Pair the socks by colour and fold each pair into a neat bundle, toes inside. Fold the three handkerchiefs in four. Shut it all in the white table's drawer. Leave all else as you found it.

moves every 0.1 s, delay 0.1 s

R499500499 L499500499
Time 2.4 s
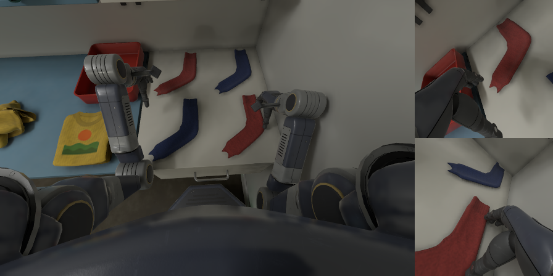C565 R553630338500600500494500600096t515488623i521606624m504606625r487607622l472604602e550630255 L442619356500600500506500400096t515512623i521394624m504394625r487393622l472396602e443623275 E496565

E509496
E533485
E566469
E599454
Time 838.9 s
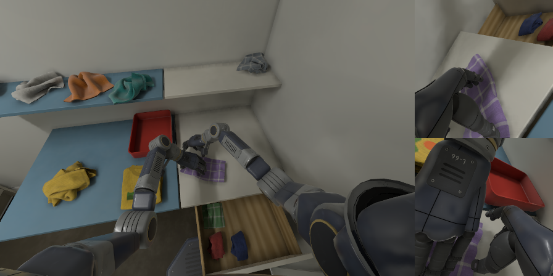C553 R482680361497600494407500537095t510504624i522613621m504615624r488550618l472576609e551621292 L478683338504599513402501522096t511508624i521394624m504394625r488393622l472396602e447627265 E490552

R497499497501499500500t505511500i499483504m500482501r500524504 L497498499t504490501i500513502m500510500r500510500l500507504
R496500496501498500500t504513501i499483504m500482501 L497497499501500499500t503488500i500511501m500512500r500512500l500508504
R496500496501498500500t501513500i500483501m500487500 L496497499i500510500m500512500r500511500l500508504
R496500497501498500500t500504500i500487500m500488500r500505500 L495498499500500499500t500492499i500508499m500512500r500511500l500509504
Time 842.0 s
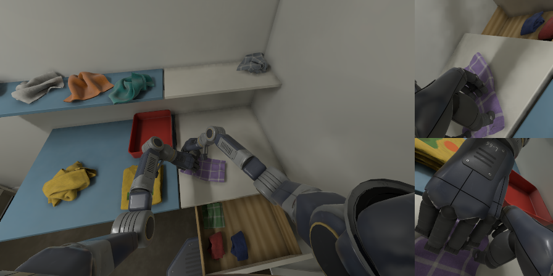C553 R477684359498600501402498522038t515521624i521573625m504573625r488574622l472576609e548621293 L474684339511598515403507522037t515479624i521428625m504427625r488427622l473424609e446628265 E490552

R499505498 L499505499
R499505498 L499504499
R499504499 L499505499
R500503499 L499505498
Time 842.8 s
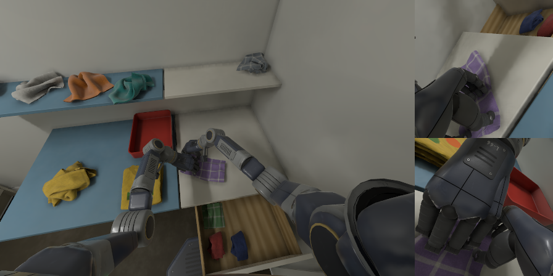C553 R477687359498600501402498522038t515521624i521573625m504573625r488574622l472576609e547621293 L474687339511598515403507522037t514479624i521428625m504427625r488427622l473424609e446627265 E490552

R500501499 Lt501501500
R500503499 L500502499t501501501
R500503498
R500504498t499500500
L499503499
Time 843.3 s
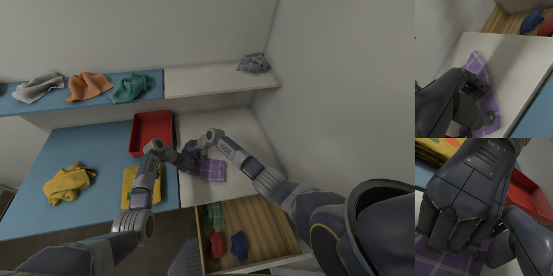C553 R477688359498600501402498522038t515521624i521573625m504573625r488574622l472576609e547621293 L474687340510598516403507522037t515479625i521428625m504427625r488427622l473424609e445627266 E490552

R500505498 L499504499
hold
Lt500501500
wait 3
Rt499500501
R500505498500500500500 L500503498500500500500
L500503498500500501500
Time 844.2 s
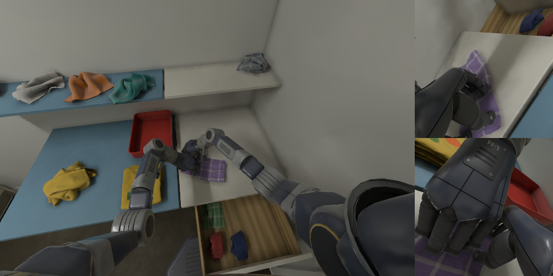C553 R477687360498600501402498522038t516520624i521573625m504573625r488574622l472576609e546621294 L474687340510598516403506522037t515479624i521428625m504427625r488427622l473424609e445627266 E490552

R500505497500500499500 Lt500502500
Rt498501500 L499504499
L499504499500500500500
hold
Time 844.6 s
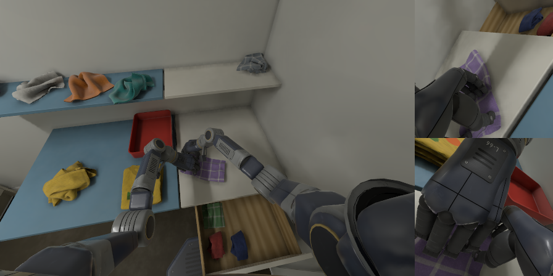C553 R477687359500600501402500522038t515520625i521573625m504573625r488574622l472576609e546621294 L474687340509598516403505522037t515479624i521428625m504427625r488427622l473424609e446627266 E490552

hold
R501505498t499506499i500495500m500496500r500495500l501494500 Lt500497500i500504500m500504500r500505500l500504500
R503505497 L501504498t500496500
R504505497t500506500m500496501r500495500l500495500 L502504498i500504500m500504500r500506500l500504500
R504505497i500495500m500496500r500494500l500495500 L503504498i500504500m500504500r500506500l500504500
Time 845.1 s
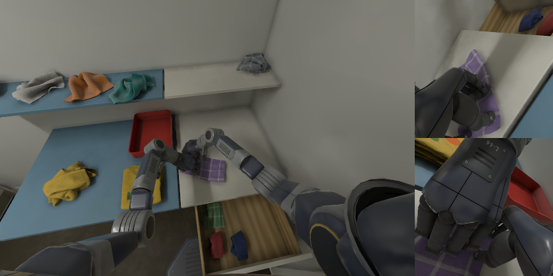C553 R477688359500600501402499522034t515522624i521571625m504571625r488571622l472572609e546621294 L474687340508598516402505521035t515479624i521429625m504429625r488429622l473426609e446628266 E490552

R505506497t500504500m500496500l500495500 L504504497t500495500i500504500m500504500r499506500l500505500
R505506496t500504500i500495500m500495500r500494500l500495500 L504504497t501500500i500504500m500504500r500506500l500505500
R505506496t500504500i500495500m500496500r500494500l500495500 L503504498t501500500i500504500m500504500r500506500l500505500
R505505496t500503500i500495500m500496500r500494500l500495500 L503504498i500504500m500504500r500506500l500505500
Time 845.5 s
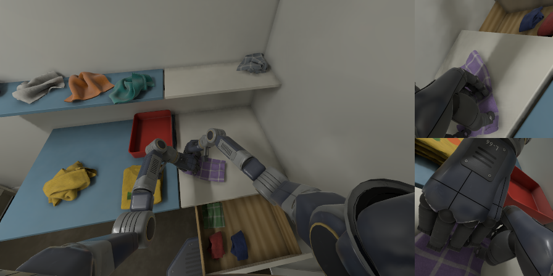C552 R481686360499600501402499521022t515529624i521566625m504565625r488564622l472565609e550620295 L478686341508598517402504520030t514480624i521435625m504435625r487437622l473432609e449626266 E490552

R505506496t500503500i500495500m500495500r500494500l500495500 L503504497i500504500m500504500r500506500l500505500
R505506496t500503500i500495500r500494500l500495500 L503504497i500504500m500504500r500506500l500505500
R506506496i500494500m500496501r500494500l500495500 L503503497i500505500m500504500r500506500l500505500
R506506496t500503500i500494499m500495500r500494500l500495500 L503504497i500505500m500504500r500506499l500505500
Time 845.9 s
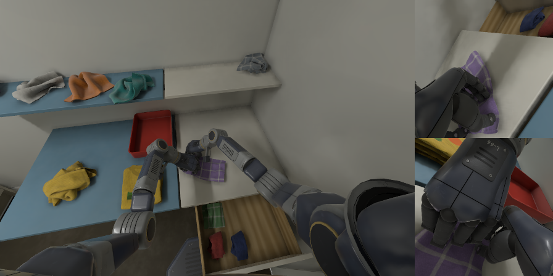C552 R482686360498600501402498521013t515533624i521562626m504561625r488557622l472560609e551620294 L479686341508598517402504520029t514483624i521439625m504439625r488444622l473438609e450626266 E490552

R506506496t500503500i500500499m500495500r500494500l500495500 L503504497i500505500m500505500r500506499l500505500
R505506496t500504501m500495500r500494499l500495500 L504503497i500505500m500505500r500505500l500505500
R504506497t500503500i500502500m500495500l501495500 Li500505500m500505500l500505500
Rt499503500i500502500m500495500l501496500 L501504498i501505500m500505500l500506500
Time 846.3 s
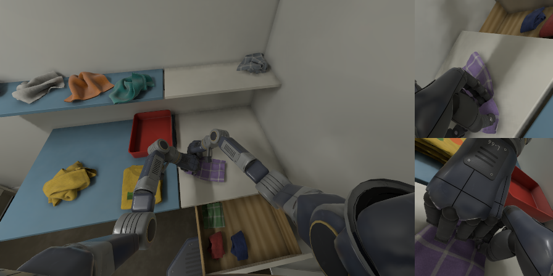C552 R484686360498600501402498521005t516537624i521558625m504555625r487550622l472554609e552621293 L481686340508598517402504520024t513483624i521445625m504444625r488451621l473444609e450626265 E490552

R502506497t499504500m500495500 Li501505499m500505500
Rm500501500 Li500505499m500505500
Rt499505500i500502500 Lt502486498i499504498m500501499
Rt500509497i500497499m500496498r500504500l500503500 L500505498t503470493i498511495m500505497
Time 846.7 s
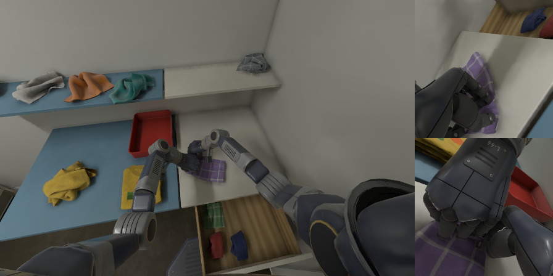C553 R482687358499600501402498522002t516540625i521561625m504552626r487547621l473549609e550623291 L479687339508598516402505521016t514482624i521451625m504450625r488453622l473450610e447628265 E490552

Rt502523489i499488496m500490496 Lt505457485i498517491m501508495
Rt504535479i499481493m501486494 Lt506461483i498518490m501510495
Rt505537477i499480492m502486494 Lt506463483i499520489
Rl500501500 Lt506463482m500511495
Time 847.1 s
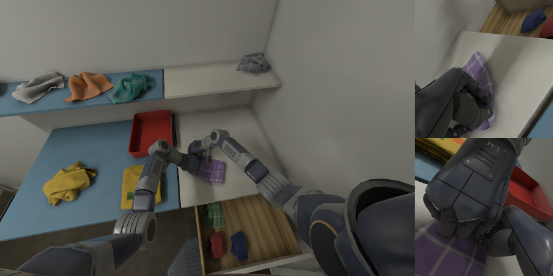C553 R482688358499600501402499522000t516544623i520559624m503552625r487550621l473552609e550623291 L479688339508598516402505521000t514469623i520455624m505453624r488453622l473451609e447628265 E490552

Lt506462482
Lt506461481m501511494
hold
R501504496 L499502497
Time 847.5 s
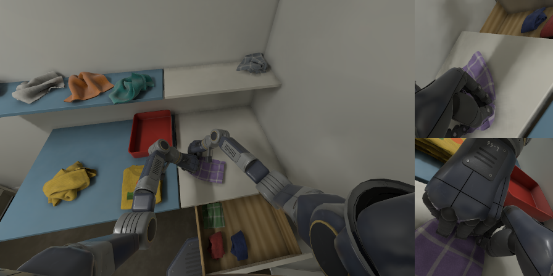C553 R482688359499600502402498522000t518544624i520559624m508552626r487551621l473553609e550623291 L479688339509598516402505522000t514468623i521454624m505454625r488453622l473451609e447628265 E490552

R502502496 L500500497
R502498496r500499500l500499500 L501496498t506461481
R503493496 L501491497t506461480
R503489497m497486493 L501488497t506463482i497520489m502510494
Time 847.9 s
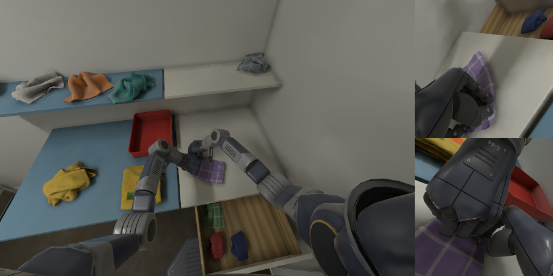C553 R483687358499600501402499522000t518544624i520559624m508552626r487551621l473553609e550623290 L479687338509598516402505522000t514468623i521454624m504454625r488453622l473451609e447628264 E490552

R502487498 L502487498t504471488i498516492m501508496
R502486498 L502487498t503478493i499511495m501506498
R502487498 L502488498t503481494i498510495m502505498
R502488498 L502489498
